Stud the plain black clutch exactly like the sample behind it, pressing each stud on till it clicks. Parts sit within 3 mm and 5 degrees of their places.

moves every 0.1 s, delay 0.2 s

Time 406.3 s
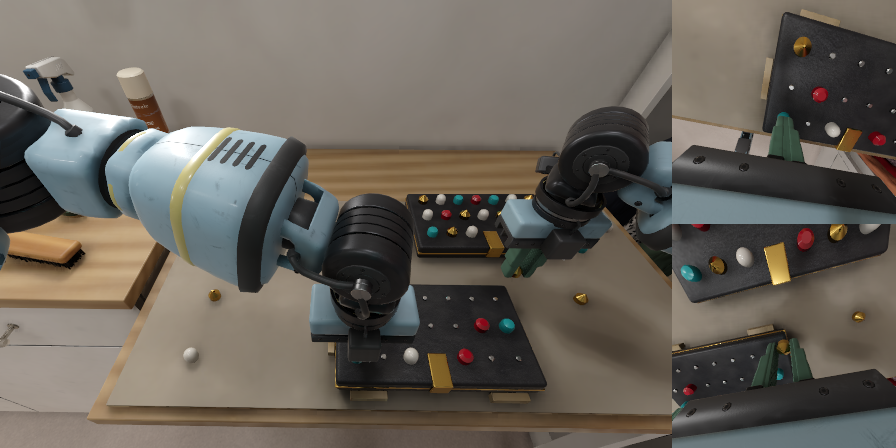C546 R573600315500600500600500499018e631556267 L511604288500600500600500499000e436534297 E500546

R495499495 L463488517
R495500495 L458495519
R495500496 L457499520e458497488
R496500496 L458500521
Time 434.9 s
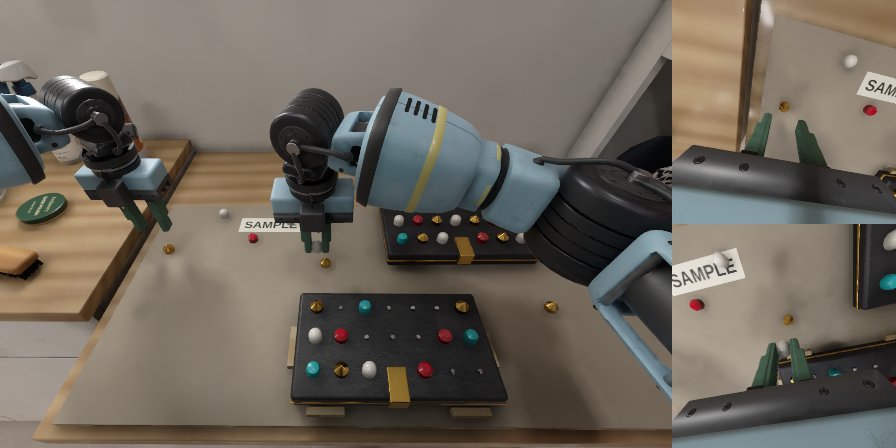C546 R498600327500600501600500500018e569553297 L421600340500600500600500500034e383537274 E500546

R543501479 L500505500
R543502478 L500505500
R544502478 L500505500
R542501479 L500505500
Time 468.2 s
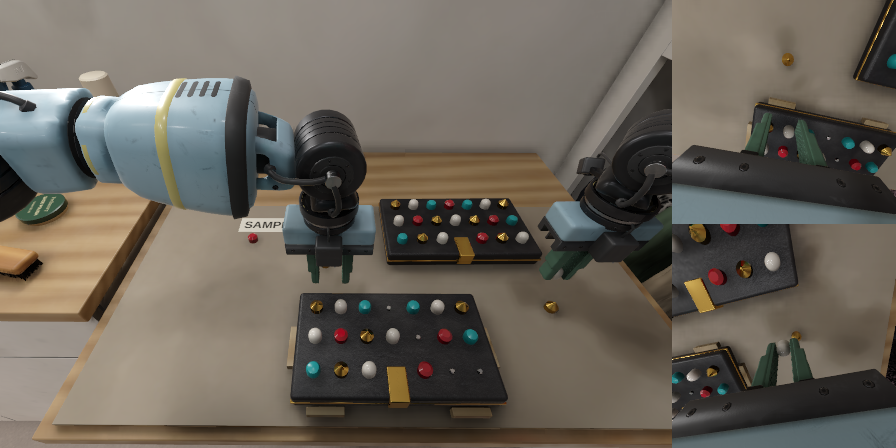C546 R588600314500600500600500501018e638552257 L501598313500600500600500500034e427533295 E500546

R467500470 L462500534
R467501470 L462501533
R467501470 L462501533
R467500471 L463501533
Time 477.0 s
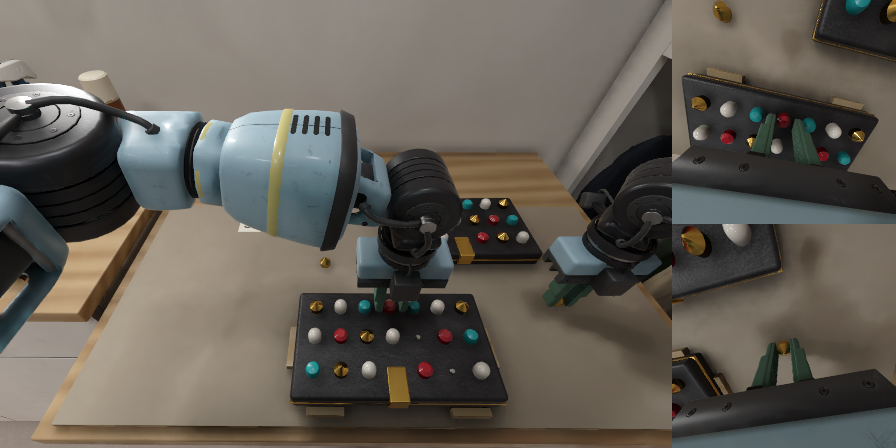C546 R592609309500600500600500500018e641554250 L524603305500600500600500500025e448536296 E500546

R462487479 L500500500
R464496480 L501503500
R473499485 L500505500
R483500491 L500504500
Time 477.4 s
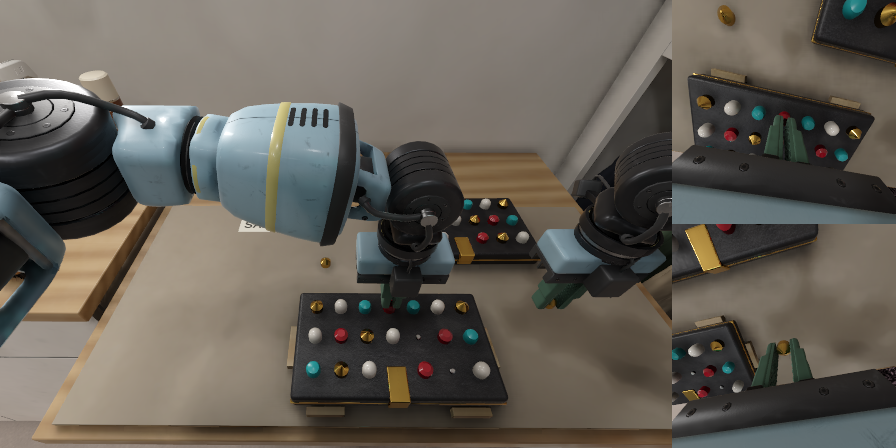C546 R577599301500600500600500500018e639552255 L524602305500600500600500500000e448535296 E500546

L500503500
hold
R500500500
R500500500
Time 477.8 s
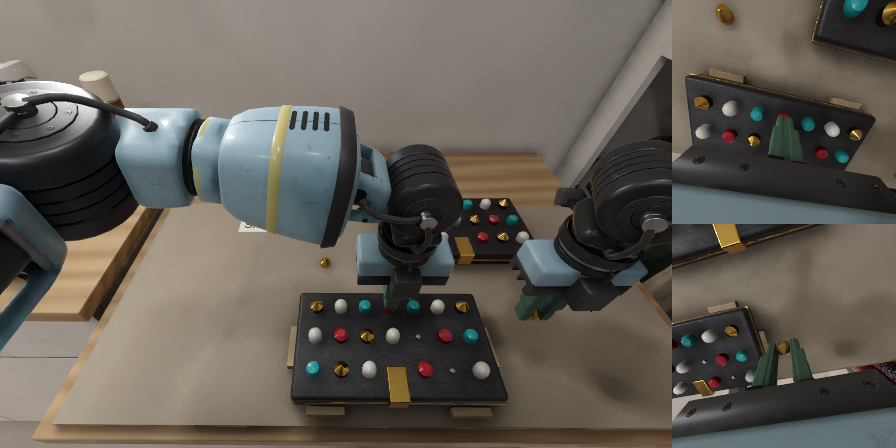C546 R571599298500600500600500500018e637553259 L524603306500600500600500500000e448536296 E500546

L500506500
L500510500
L500513500
L500512500
hold
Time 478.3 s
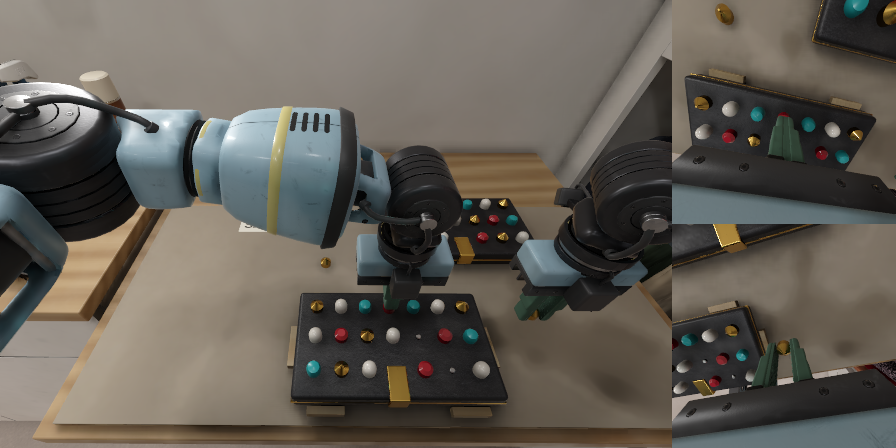C546 R571599298500600500600500500018e637553259 L524603306500600501600500500000e448536297 E500546

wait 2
R490500495 L496498505
R479500489 L490487511499500500534
R471499485500500499500e487500519 L479483524
R468499483 L469489533
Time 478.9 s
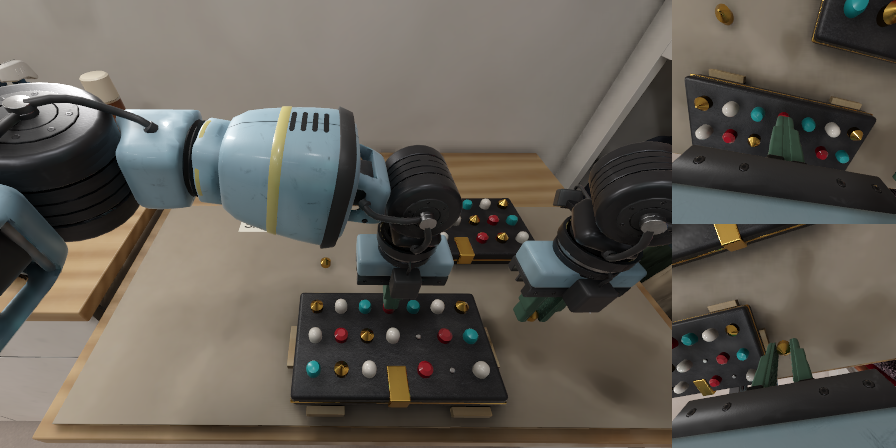C546 R569599297499600500600501500018e636554260 L523603306500600500600500500000e447536297 E500546

R467501482 L465496537
R468501483 L465500538
R470501484 L468505535
R473501485 L472510530
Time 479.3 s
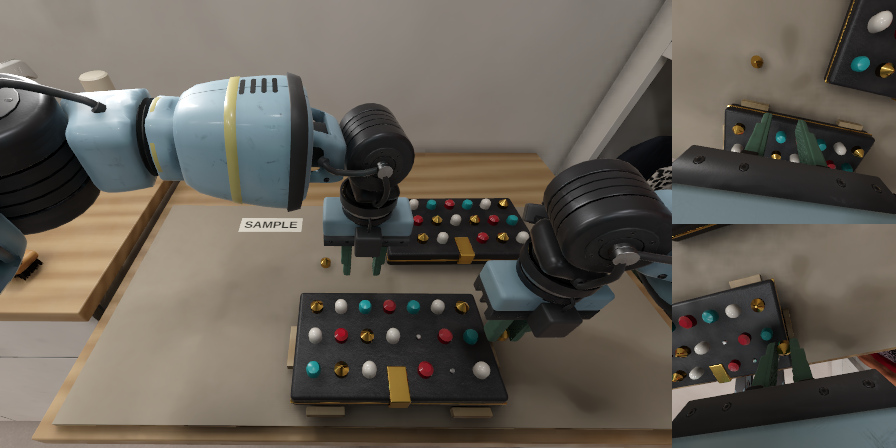C546 R556599289500600500600500500018e629555269 L511598319500600500600500500034e438534297 E500546

R478502487 L481515521
R485502491 L490516511
R493502496 L497510504
hold
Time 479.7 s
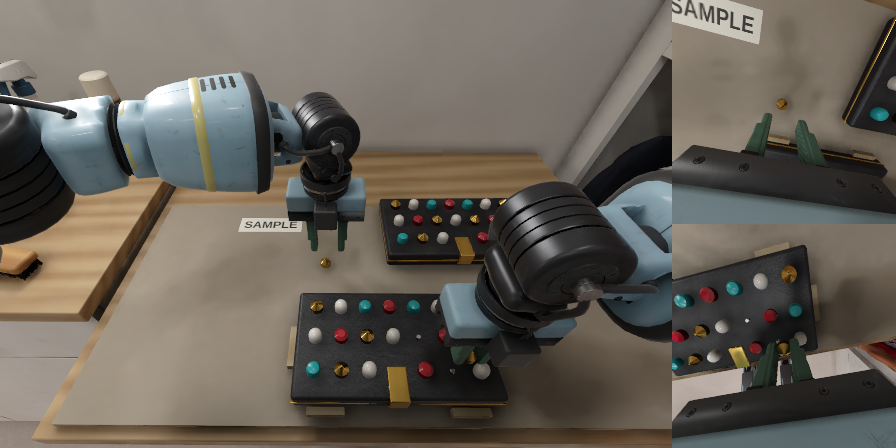C546 R544600283500600500600500500018e620557277 L499602332500600499600500500034e431538296 E500546

hold
hold
R500510500 L500509500
R500519500 L500518499e501506500
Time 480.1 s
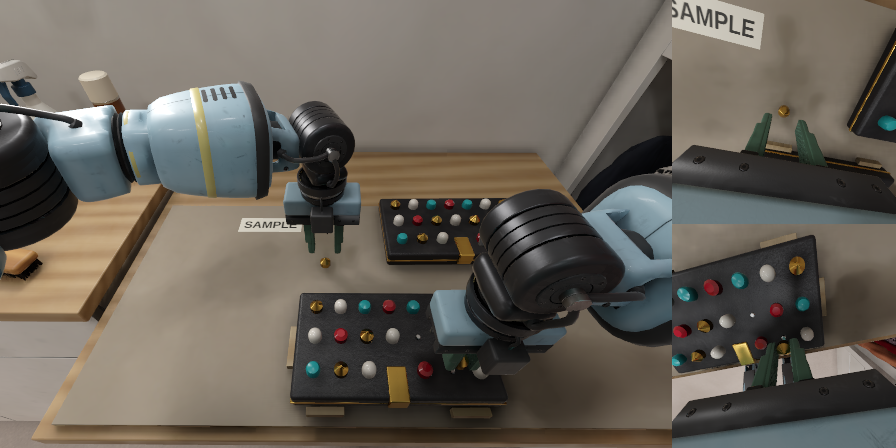C546 R542600282500600500600500500018e618557279 L498605333500600500600500500034e431539296 E500546

R500517500 L501521499
R500511500 L501518500
R500507499 L500515500
R500505500 L500509500
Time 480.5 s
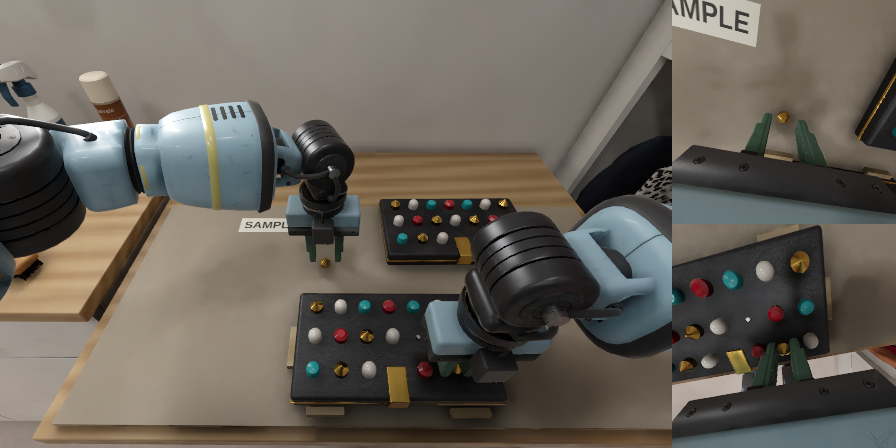C546 R542607282500600500600500500018e618561278 L498612333500600500600500501034e431542297 E500546

R500503500 L500505500
hold
L500500500
hold
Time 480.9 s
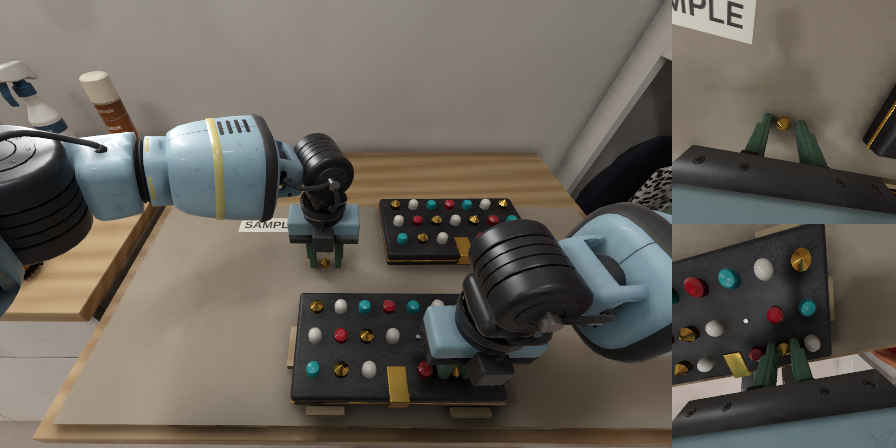C546 R542608282500600500600500500018e618562277 L498616333500600500600500500034e432544297 E500546

R500502500500500499510 L500500500500500500466
R500502500500500499507
hold
hold
R500498500 L500498500
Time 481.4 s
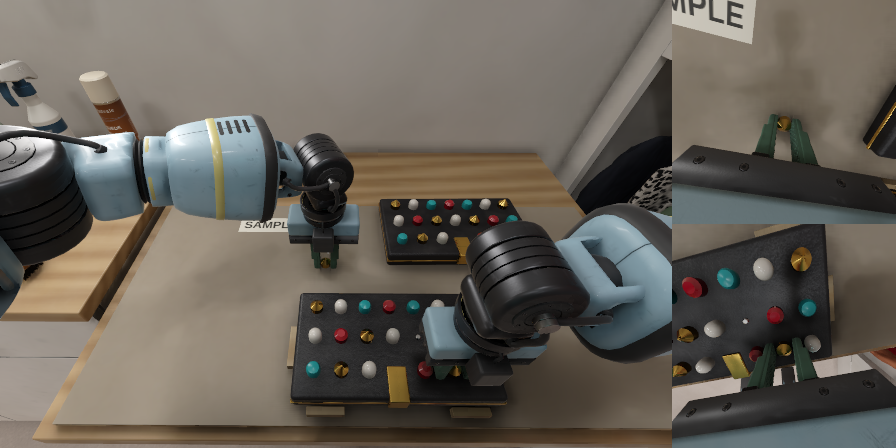C546 R542609282500600500600500500025e618562278 L498616333500600500600500500019e432544297 E500546

R500489500 L500491500
R500481500 L500484500
R500486500 L500479500
R500495500500500500475 L500476500
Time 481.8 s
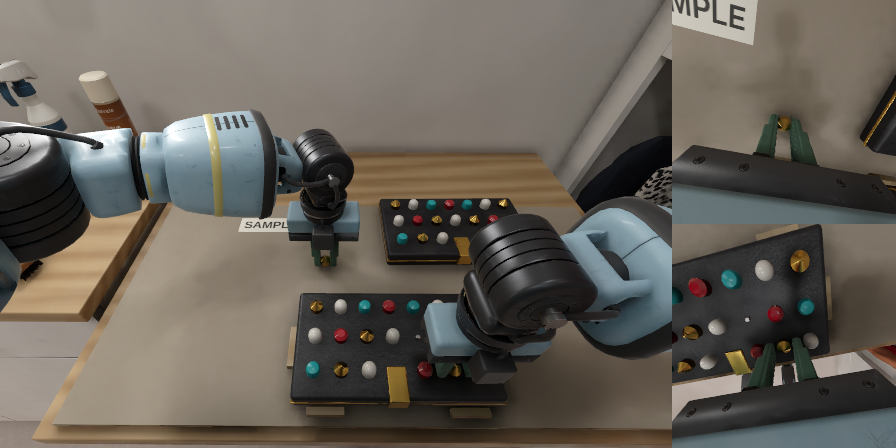C546 R542605282500600500600500500025e618561278 L498613333500600500600500500018e431544297 E500546

L500477500
R500501500 L500478501
R500503500 L500483500
R500505500 L500488500
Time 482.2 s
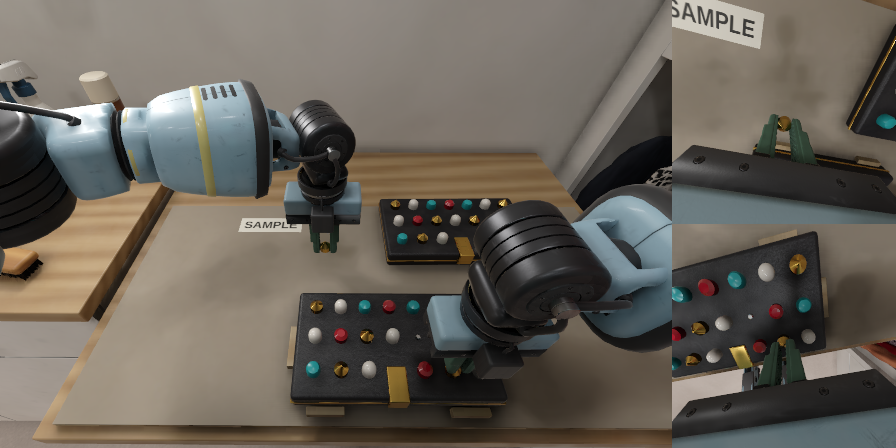C546 R542603282500600500600500500001e617559279 L498603333500600500600500500018e431539296 E500546

L500494500
R500503500
hold
hold
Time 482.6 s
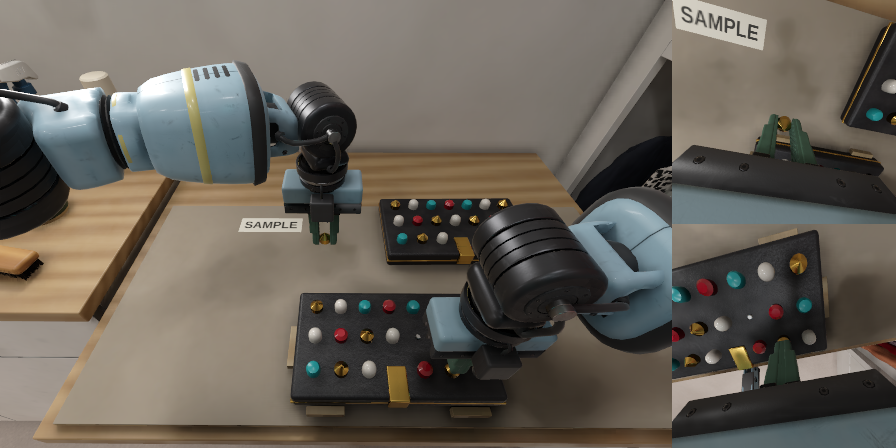C546 R542604282500600500600500500000e618560279 L498599333500600500600500500018e431536296 E500546

hold
R500508500
R500512500
R500513500
hold
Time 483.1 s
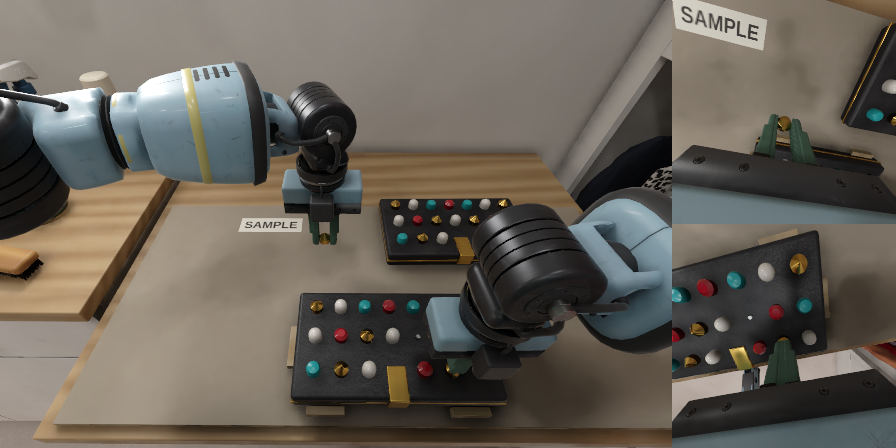C546 R542604282500600500600500500000e618560279 L498599333500600500600500500018e431536296 E500546

hold
hold
R505499502e506495497 L510499491
R512488505499500500534 L520498479
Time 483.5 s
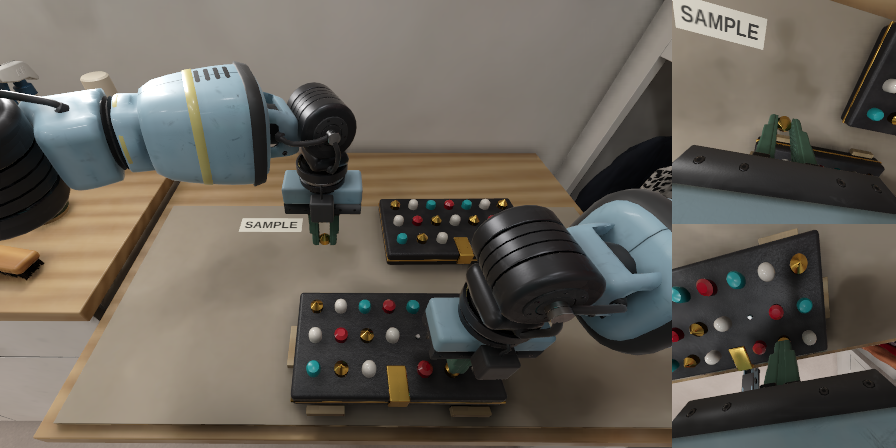C546 R542604282500600501600500500000e618560279 L498599333500600500600500500018e431536297 E500546

R525483511500500501500 L527498470
R537485514 L530499465e517492500
R542490517 L531500464e521493500
R543493519 L531500465
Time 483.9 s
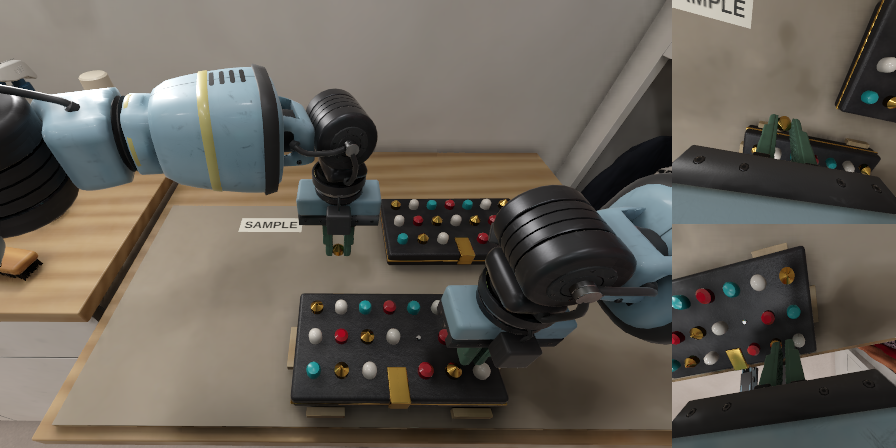C546 R548600284500600500600500500013e623556274 L505598324500600500600500500018e434535296 E500546

R542494519500500500500 L531501465
R542495518 L531500465
R540495517500500500500 L529500467
R537495515 L526501470
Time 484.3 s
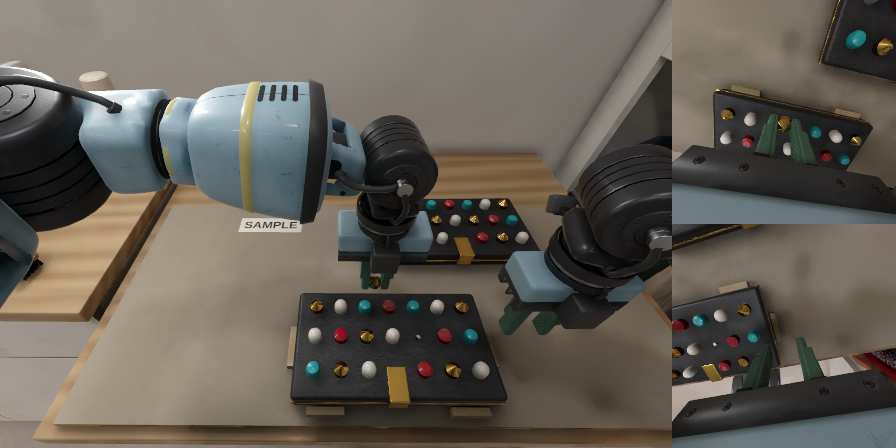C546 R566596292500600500600500500034e635552261 L519598309500600500600500500018e444533296 E500546

R528496512 L520502477
R520498509 L514503484
R510499505 L507502492
L502501498
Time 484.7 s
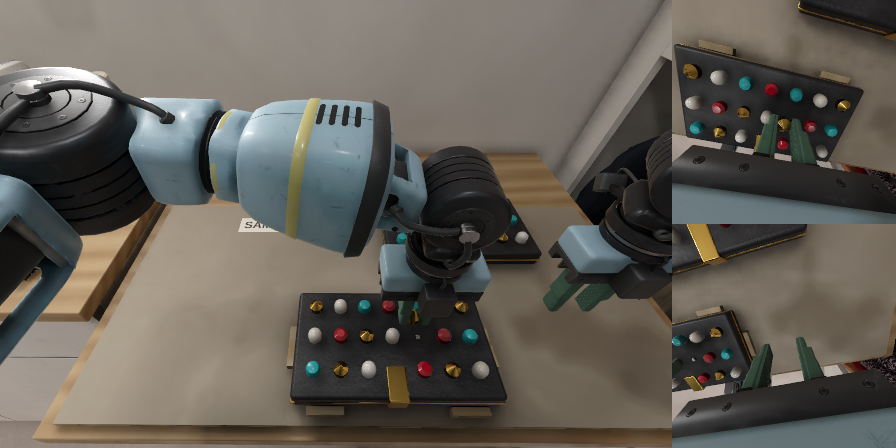C546 R582594299500600500600500500034e641550251 L531599296500600500600500500018e454533295 E500546

hold
hold
hold
L500510500
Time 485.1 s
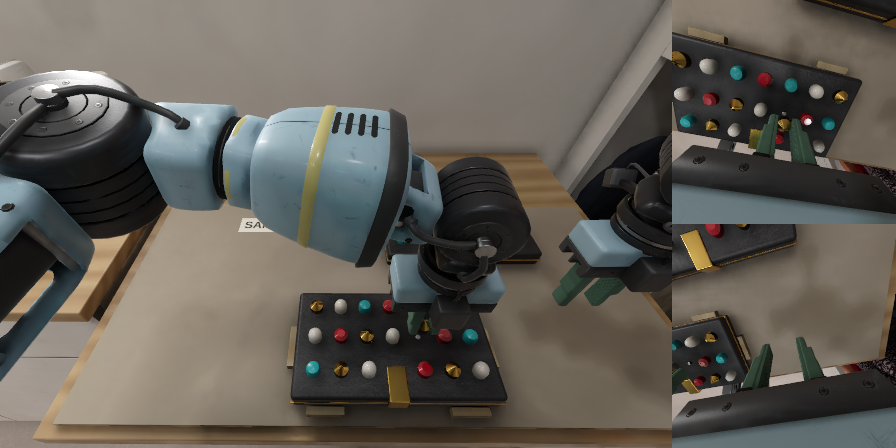C546 R585594300500600500600500500034e642550250 L533599294500600500600500500018e456533295 E500546

L500519500
L500517500
L500510500
L500507500
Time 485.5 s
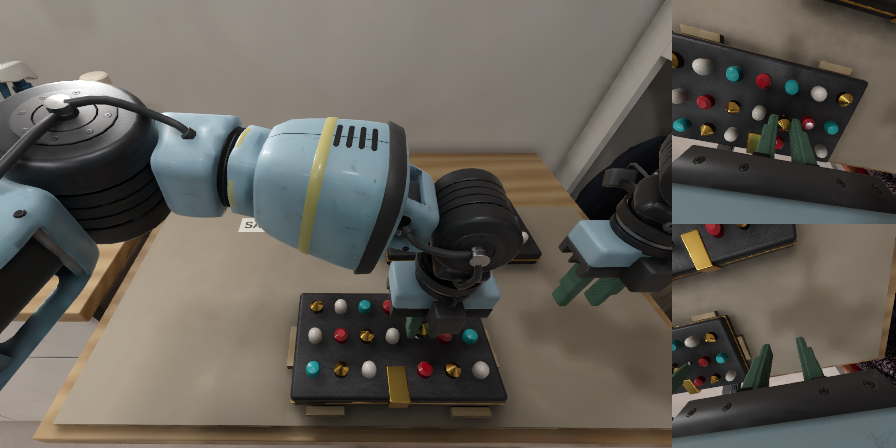C546 R585594300500600500600500500034e642550250 L533604294500600500600500500018e457536295 E500546

L500506500
hold
hold
L500502500500500500510
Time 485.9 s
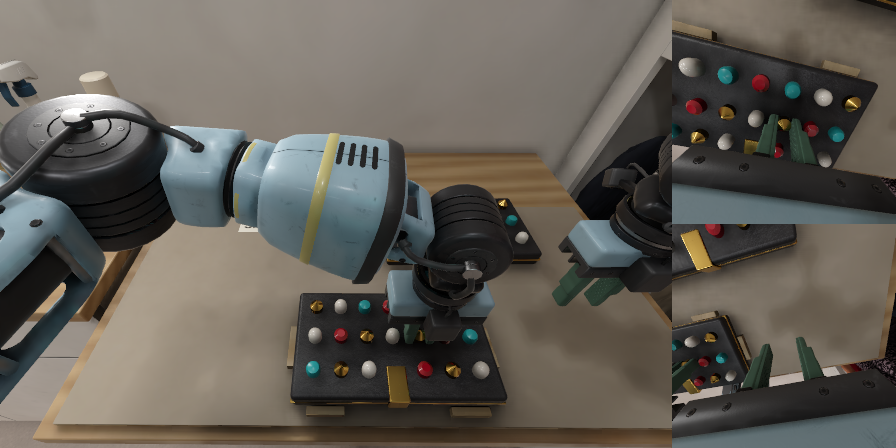C546 R585594300500600500600500500034e642550250 L533607294500600500600500500018e457538295 E500546

L500502500500500500507
hold
hold
L500499500
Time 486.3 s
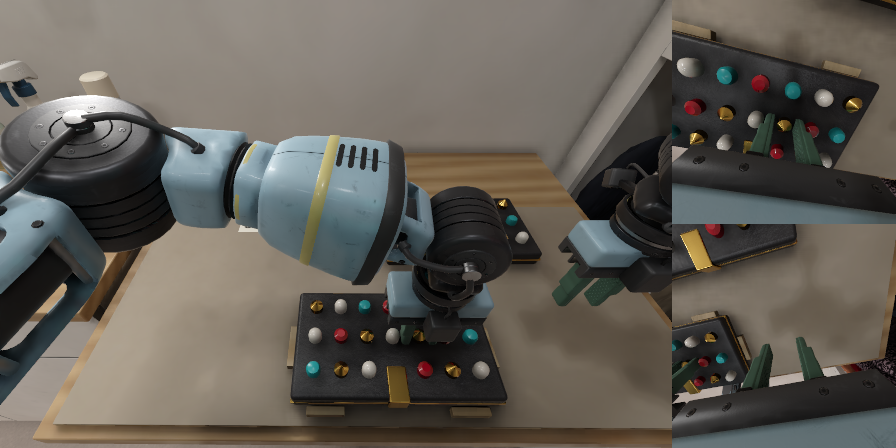C546 R585594300500600500600500500034e642550250 L533607294500600500600500500025e457538295 E500546

L500490500
L500481501
L500485501
L500494500
hold
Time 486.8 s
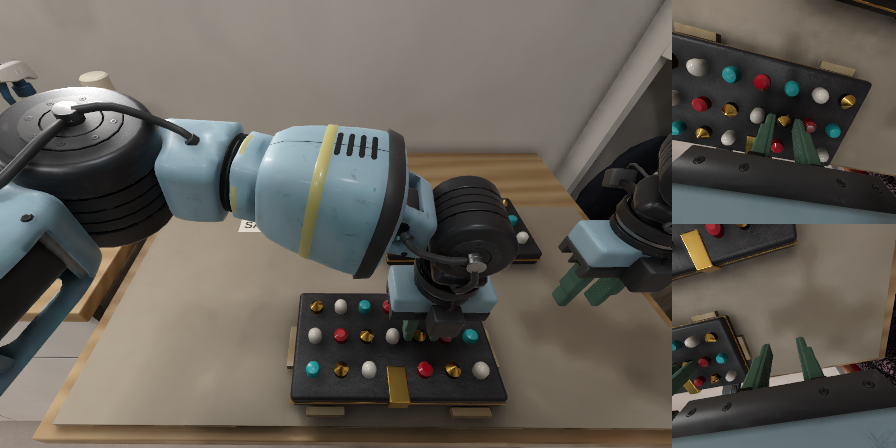C546 R585594300500600500600500500034e642550250 L533603294500600500600500500025e457536295 E500546

hold
L500500500500500500475
L500501500
hold
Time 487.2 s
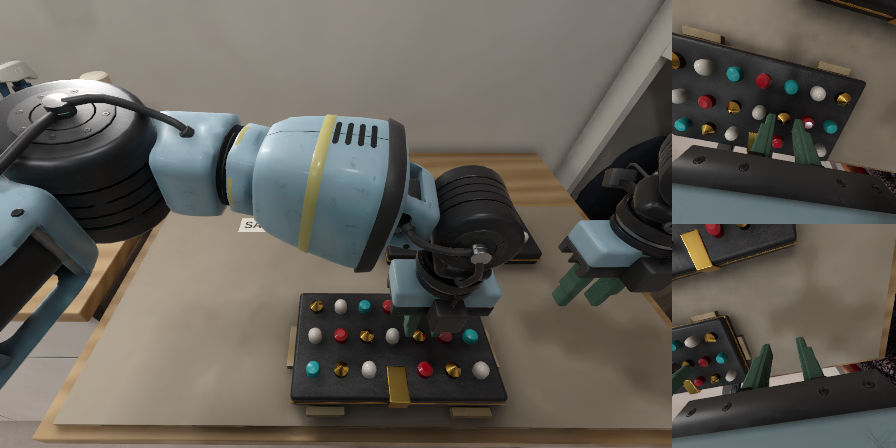C546 R585594300500600500600500500034e642550250 L533602294500600500600500500024e456535295 E500546

hold
L500501500
L500503500
L500505500
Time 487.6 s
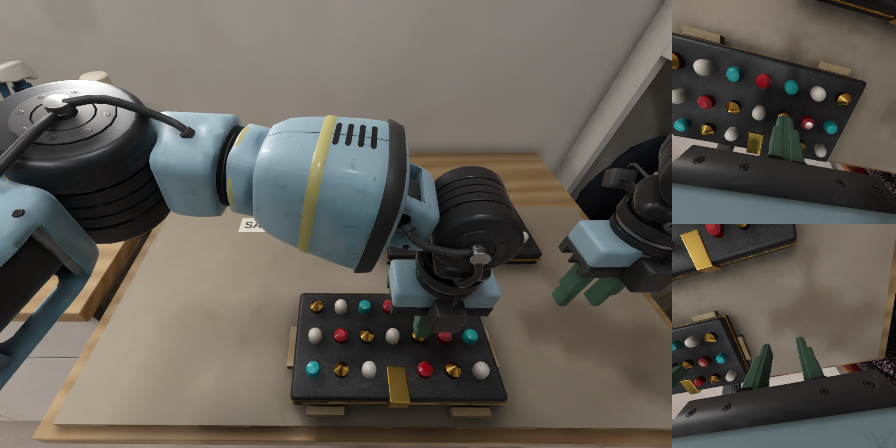C546 R585594300500600500600500500034e642550250 L533602294500600500600500500000e457535295 E500546

L500509500
L500513500
L499513500500500501500
hold
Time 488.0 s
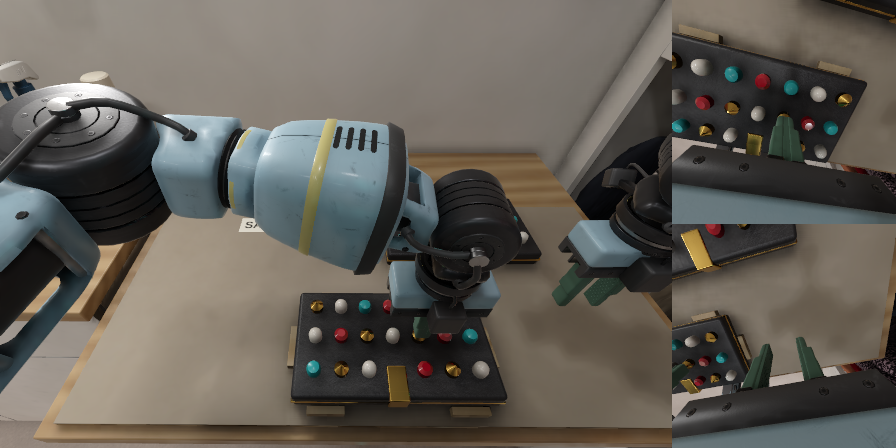C546 R585594300500600500600500500034e642550250 L533603295501600500600499500000e457536295 E500546

hold
hold
R500498500500500500526 L494499499
R500495500 L486487498499500500540e486487501
R500492499 L472479496500500500540e472483502
